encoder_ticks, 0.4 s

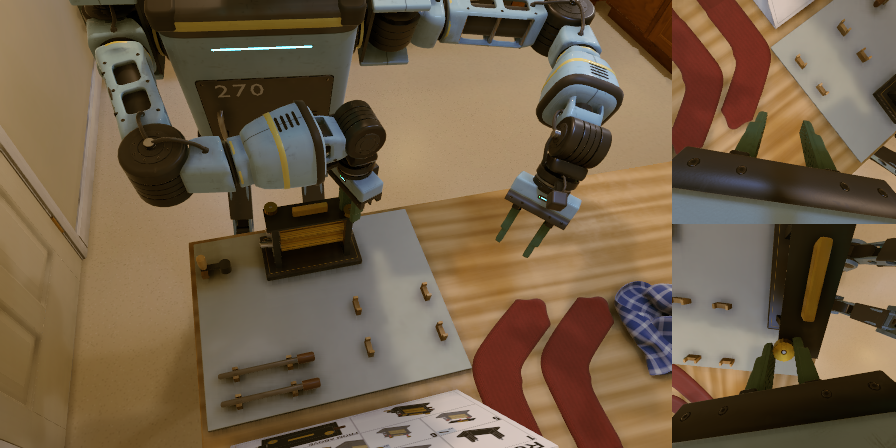R joints 102 -10 -89 93 -97 93 167, 319 143 165, 0 0 -100, -89 -45 0, 24. L joints 87 89 -73 110 -82 62 -26, 437 436 179, 30 -30 -91, -71 -71 0, 44. Torso joints 464. Base. Camera 867 11 872, -59 11 -80, 13 99 4
3207,1930,1037,3108,946,3103,3946,24,3037,3056,1214,3305,1119,2757,1751,44,464,0,0,2048

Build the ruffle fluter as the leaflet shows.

3209,1929,1038,3108,948,3103,3930,35,3037,3056,1214,3305,1119,2757,1752,44,464,0,0,2048
